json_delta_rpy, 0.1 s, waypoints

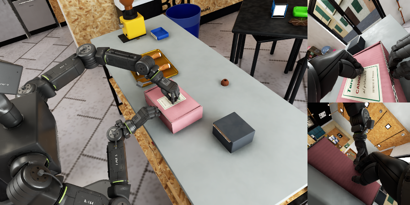R 541 26 54, 86 14 -50, 49 9 87, 16, tips 13 25 105, 18 54 106, 3 53 105, -10 54 102, -23 56 92. L 631 28 85, 12 -17 -98, -55 81 -21, 0, tips 11 -39 103, 17 -43 106, 3 -41 105, -11 -43 102, -23 -44 91. Base. Camera 379 -653 812, 17 69 -70, 92 -36 -13

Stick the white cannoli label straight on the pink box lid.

{"right": {"position": {"x": 0.5, "y": -0.1, "z": -0.3}, "rotation": {"roll": 0.4, "pitch": -0.3, "yaw": -0.1}, "grip": 0.21, "thumb": {"thumb_x": -0.3, "thumb_y": -0.3, "thumb_z": 0.1}, "index": {"index_x": 0.0, "index_y": 0.1, "index_z": 0.0}, "middle": {"middle_x": 0.1, "middle_y": -0.2, "middle_z": -0.4}, "ring": {"ring_x": 0.0, "ring_y": 0.2, "ring_z": 0.0}, "little": {"little_x": 0.0, "little_y": 0.1, "little_z": 0.0}}, "left": {"position": {"x": -10.9, "y": -0.7, "z": -3.8}, "rotation": {"roll": -0.3, "pitch": 0.6, "yaw": 0.0}, "thumb": {"thumb_x": 2.9, "thumb_y": -9.2, "thumb_z": -4.7}, "index": {"index_x": 0.1, "index_y": 9.6, "index_z": -3.9}, "middle": {"middle_x": 0.5, "middle_y": 3.5, "middle_z": -1.4}, "ring": {"ring_x": 0.0, "ring_y": -0.2, "ring_z": 0.0}, "little": {"little_x": 0.1, "little_y": 0.0, "little_z": 0.0}}, "base": {"forward": 0.2, "left": 0.1, "turn_left": 0.0}}
